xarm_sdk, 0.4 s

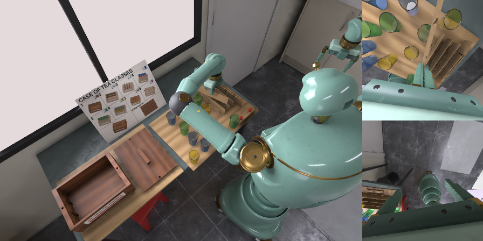R 341 -361 317, 1 1 -100, -74 -67 -1, 110. L 510 169 186, 1 -1 -100, 60 -80 1, 2. Base. Camera -112 536 1066, 50 -15 -85, -36 -93 -5
right.set_servo_cartesian([340.7, -361.0, 316.6, -179.4, -0.1, -47.7])
right.set_gripper_position(850)
left.set_servo_cartesian([509.7, 169.2, 186.1, 179.5, -0.1, 36.5])
left.set_gripper_position(15)
base.move(0.0, 0.0, 0.0)

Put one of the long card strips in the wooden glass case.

right.set_servo_cartesian([340.8, -361.1, 316.6, -179.4, -0.2, -47.8])
left.set_servo_cartesian([484.1, 265.6, 185.1, 179.9, 0.4, 48.6])
left.set_gripper_position(0)
